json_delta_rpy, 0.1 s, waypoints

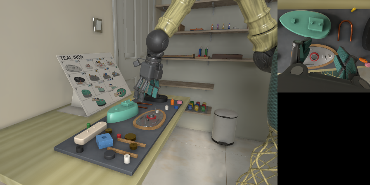R 716 -144 102, 16 -19 -97, -77 -64 0, 78. Camera 830 582 306, -11 -96 -25, -99 12 0

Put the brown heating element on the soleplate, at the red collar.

{"arm": {"position": {"x": 10.8, "y": -51.6, "z": -1.3}, "rotation": {"roll": 4.2, "pitch": 3.3, "yaw": 5.7}}}
